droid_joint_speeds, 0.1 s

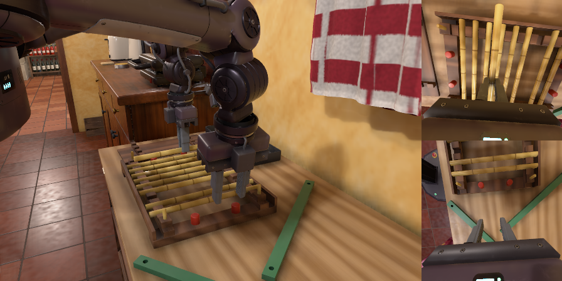R joints 110 49 -116 88 -73 23 30, 528 -260 143, -3 19 -98, 99 17 1, 37. L joints 105 20 -114 92 -72 13 -8, 499 76 111, 0 1 -100, 19 -98 -1, 13. Torso joints 628. Base. Camera 385 -742 430, 21 91 -35, 97 -24 -3

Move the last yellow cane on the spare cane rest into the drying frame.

[0.00, 0.00, 0.00, 0.00, 0.00, 0.00, 0.00, 0.66, -0.15, -0.70, 0.11, -0.60, -0.05, 0.09, 0.14, 1.00, 0.000, 0.000, 0.000, 0.00]
